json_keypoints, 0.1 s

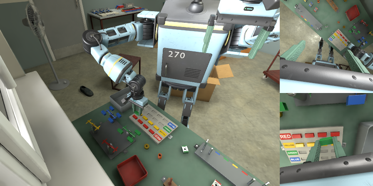R 344 -210 861, 0 0 -100, -37 -93 0, 33. L 474 98 1339, 0 0 -100, 0 -100 0, 110. Base. Camera 921 -23 1509, -74 -22 -64, -29 96 1
{"right": {"points": [343.3, -209.8, 981.3, 353.4, -185.5, 861.3, 334.0, -234.9, 861.3]}, "left": {"points": [474.3, 98.0, 1459.1, 473.7, 32.7, 1339.3, 473.7, 162.7, 1339.0]}, "base": [0.0, 0.0, 0.000]}

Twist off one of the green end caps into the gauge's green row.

{"right": {"points": [291.0, -199.3, 962.3, 295.0, -191.0, 842.2, 285.7, -208.7, 842.4]}, "left": {"points": [474.5, 98.0, 1458.2, 473.8, 32.7, 1338.3, 473.8, 162.7, 1338.1]}, "base": [0.1, -0.1, 0.000]}
